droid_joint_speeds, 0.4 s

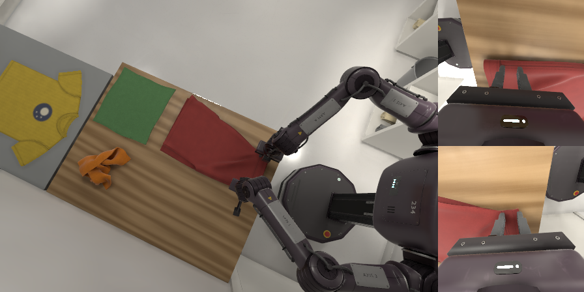R joints 98 15 -123 81 -57 13 76, 530 -62 872, 1 7 -100, -99 13 0, 26. L joints 101 14 -126 68 -59 25 49, 590 107 907, -1 -7 -100, 99 -13 0, 26. Torso joints 754. Base. Camera 679 170 2011, 5 -19 -98, -95 -30 0

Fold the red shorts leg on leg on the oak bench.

[0.09, -0.01, -0.05, 0.03, 0.02, 0.07, 0.04, 0.79, 0.01, -0.01, 0.01, 0.01, -0.01, 0.00, 0.01, 0.79, -0.004, 0.000, 0.000, 0.000]
